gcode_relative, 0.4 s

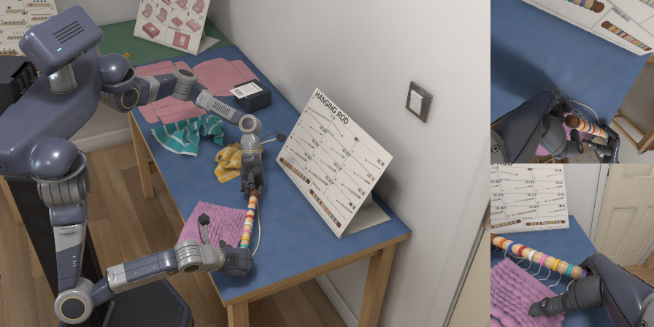R 486 -93 788, 1 59 -81, 100 3 4, 31, tips 60 -13 115, 21 32 98, 5 34 75, -10 37 59, -15 24 69. L 498 110 851, -3 -99 -10, -19 -9 98, 21, tips 16 -22 106, 17 -72 108, 6 -43 73, -10 -40 65, -22 -40 58. Base. Camera 642 -1079 1953, -11 77 -63, 99 12 -2

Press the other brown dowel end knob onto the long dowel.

T1 G91 G1 X0.0 Y0.0 Z0.0 A0.0 B0.0 C0.0 S30.9
T2 G91 G1 X-0.2 Y2.1 Z0.3
